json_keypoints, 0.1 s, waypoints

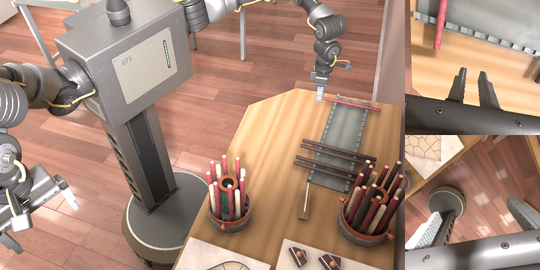R 420 -479 1248, 0 0 -100, 0 -100 0, 110. L 445 539 894, 5 -4 -100, 37 -93 6, 21. Base. Camera 901 -459 1813, -53 44 -73, 71 70 -10
{"right": {"points": [420.1, -479.0, 1368.5, 420.1, -414.0, 1248.5, 420.0, -544.0, 1248.5]}, "left": {"points": [438.5, 544.2, 1013.9, 452.1, 520.3, 895.3, 437.1, 558.0, 893.0]}, "base": [0.0, 0.0, 0.000]}

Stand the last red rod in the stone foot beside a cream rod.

{"right": {"points": [420.1, -479.6, 1368.3, 420.2, -414.6, 1248.3, 420.1, -544.6, 1248.3]}, "left": {"points": [412.3, 602.4, 987.5, 444.5, 591.3, 870.6, 431.6, 629.8, 870.5]}, "base": [0.5, 0.0, 0.000]}
